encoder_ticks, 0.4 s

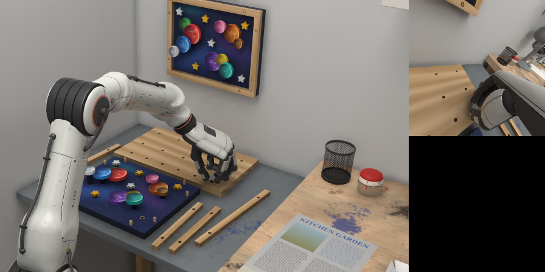R joints -11 22 94 -58 59 75, 722 29 46, 8 6 -99, 59 -80 0, 13, tips 21 51 175, 33 84 178, 8 85 177, -14 58 84, -30 58 76. Torso joints 340. Base. Camera -470 -688 886, 75 47 -46, 55 -84 3
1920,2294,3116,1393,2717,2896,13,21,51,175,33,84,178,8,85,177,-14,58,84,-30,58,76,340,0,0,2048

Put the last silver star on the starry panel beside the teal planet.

1920,2288,3111,1396,2725,2884,0,22,58,173,32,80,176,8,82,176,-14,59,80,-30,59,73,340,0,0,2048
